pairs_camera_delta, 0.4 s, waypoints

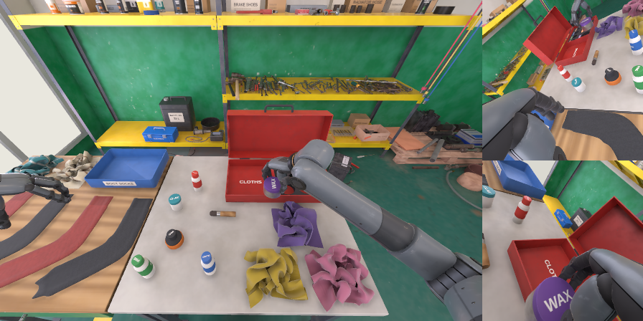R 121 81 651, 0 74 67, -55 -56 62, 60, tips 17 7 124, 27 85 125, 6 83 124, -14 43 56. L -530 127 466, -1 74 67, -72 46 -52, 96, tips 17 13 122, 29 -106 123, 6 -107 125, -18 -107 121. Base. Head 0 42. Camera 1462, 0 -74 -67

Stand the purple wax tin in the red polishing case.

R: position x=+73 y=-38 z=+53 rotation rx=+0.3 ry=+0.2 rz=+0.2 grip=-15 thumb thumb_x=+2 thumb_y=+19 thumb_z=-1 index index_x=-1 index_y=-12 index_z=+0 middle middle_x=+0 middle_y=-7 middle_z=-1 ring ring_x=+0 ring_y=+0 ring_z=+0 | L: position x=+0 y=+0 z=+0 thumb thumb_x=+0 thumb_y=+0 thumb_z=+0 middle middle_x=+0 middle_y=+0 middle_z=+0 ring ring_x=+0 ring_y=+0 ring_z=+0 | base forward=+0 left=+0 turn_left=+0.0 | head pan=-0.1 tilt=+0.0
